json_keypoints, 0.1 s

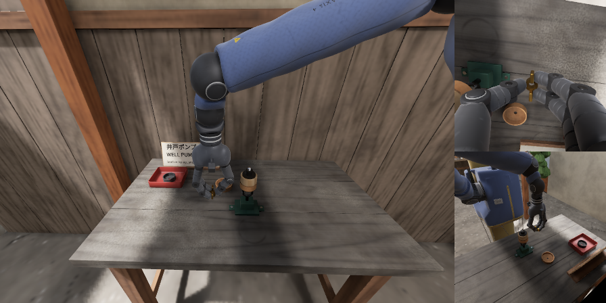R 557 47 123, 1 1 -100, -4 100 1, 9, tips 0 -18 176, 15 14 178, -15 14 178. Camera 146 -2 495, 88 0 -48, 0 -100 0
{"arm": {"points": [555.9, 45.7, 243.0, 557.4, 32.3, 122.9, 556.1, 61.6, 123.2], "thumb": [0.0, -17.7, 176.1], "index": [15.2, 14.0, 178.0], "middle": [-15.2, 14.3, 177.6]}}

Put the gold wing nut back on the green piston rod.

{"arm": {"points": [562.1, 23.3, 294.0, 563.2, 13.7, 173.9, 562.5, 33.7, 174.0], "thumb": [0.0, -10.8, 173.7], "index": [15.2, 8.7, 176.3], "middle": [-15.2, 9.9, 175.9]}}
